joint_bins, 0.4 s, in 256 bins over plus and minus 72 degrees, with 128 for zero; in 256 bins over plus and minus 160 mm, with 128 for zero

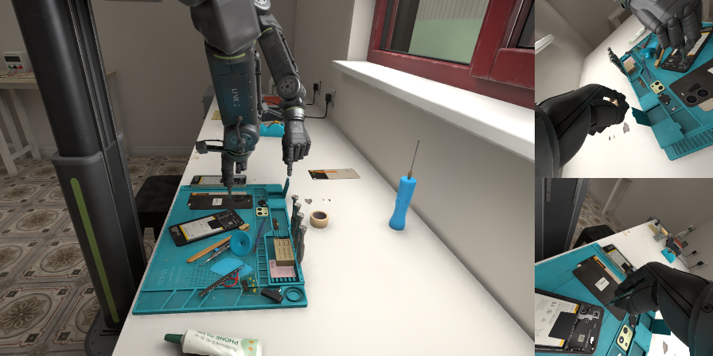R joints 62 43 -133 95 131 -11 -96, 278 -157 835, -4 0 -100, -16 99 0, 3, tips 12 32 105, 20 46 106, 5 48 105, -8 34 52, -18 34 47. L joints 61 4 -122 58 123 -17 -55, 435 -70 845, -6 0 -100, -13 99 1, 0, tips 28 -65 79, 24 -89 104, 5 -33 54, -8 -32 49, -18 -31 46. Torso joints 927. Base. Camera 324 -808 1180, 6 89 -45, 100 -6 2

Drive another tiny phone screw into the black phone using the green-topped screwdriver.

124 116 142 116 101 83 106 0 129 128 128 128 128 128 128 128 128 128 128 128 128 128 128 128 128 128 128 128 128 127 0 128 128 128 128 128 128 128 128 128 128 128 128 128 128 128 128 128 128 128
